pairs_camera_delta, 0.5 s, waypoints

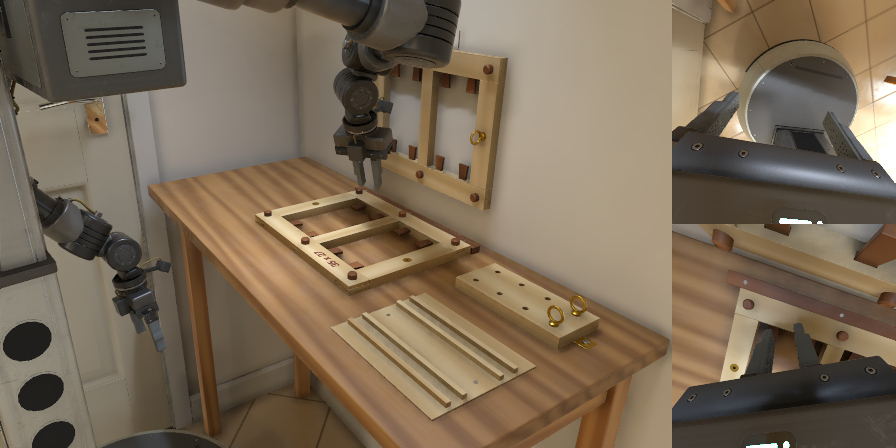R 71 -92 1188, 16 76 62, 89 15 -42, 26. L -412 247 1243, 18 92 36, 63 18 -76, 110. Base. Camera 1270, 0 -91 -41

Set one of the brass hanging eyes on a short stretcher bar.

R: position x=+37 y=+48 z=-129 rotation rx=-5.4 ry=-58.3 rz=-26.2 | L: position x=+0 y=+0 z=+0 | base forward=+0 left=+0 turn_left=+0.0
